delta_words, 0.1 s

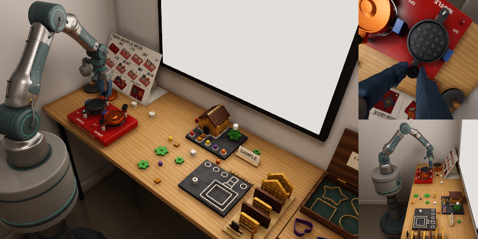R -399 1021 1469, -1 100 -1, -87 0 49, 24. Base. Camera 1139, 0 63 77, 100 0 0

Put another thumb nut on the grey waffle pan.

R down 2 ccw 1 close 13 B500500500
